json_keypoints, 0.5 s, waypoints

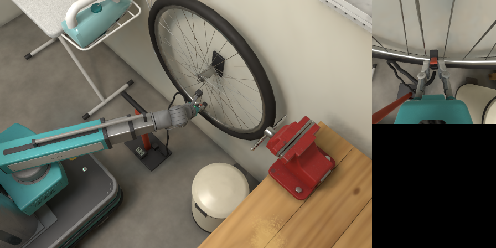R 743 -276 496, 76 11 -65, 14 -99 0, 14. Camera 144 -825 1880, 32 34 -89, 72 -70 -1
{"arm": {"points": [652.2, -288.4, 574.0, 740.5, -258.7, 496.5, 745.2, -292.4, 496.5]}}

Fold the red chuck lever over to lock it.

{"arm": {"points": [663.1, -287.2, 576.3, 753.8, -257.9, 501.7, 758.3, -289.8, 501.6]}}
